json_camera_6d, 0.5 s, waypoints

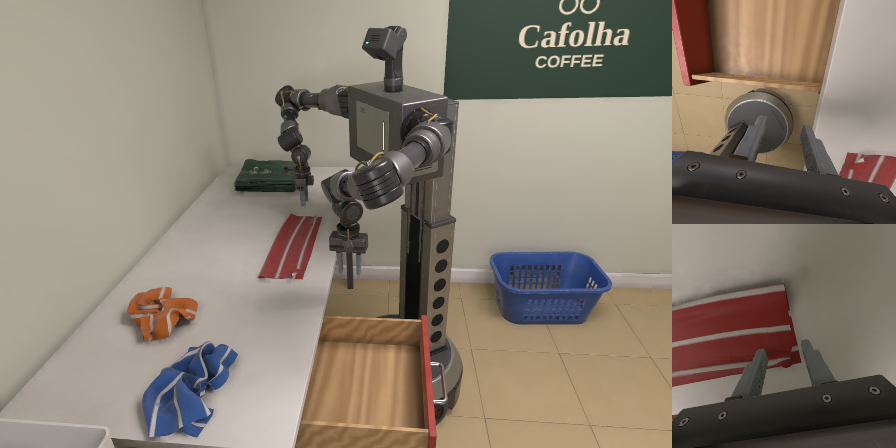R -138 -101 2029, 4 91 41, 14 -42 90, 45. L 43 140 1446, 5 89 46, -97 -7 24, 46. Base. Camera 1723, -4 -89 -46
{"right": {"position": [-0.138, -0.101, 2.029], "rotation": [-0.989, -0.026, 0.143, 0.141, -0.416, 0.899], "gripper": 0.045}, "left": {"position": [0.043, 0.140, 1.446], "rotation": [-0.244, 0.454, -0.857, -0.969, -0.072, 0.238], "gripper": 0.046}, "base": [0.000, 0.000, 0.000]}

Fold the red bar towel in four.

{"right": {"position": [-0.132, -0.036, 2.062], "rotation": [-0.990, -0.028, 0.140, 0.140, -0.408, 0.902], "gripper": 0.045}, "left": {"position": [0.043, 0.140, 1.446], "rotation": [-0.244, 0.454, -0.857, -0.969, -0.072, 0.238], "gripper": 0.046}, "base": [0.000, 0.000, 0.001]}
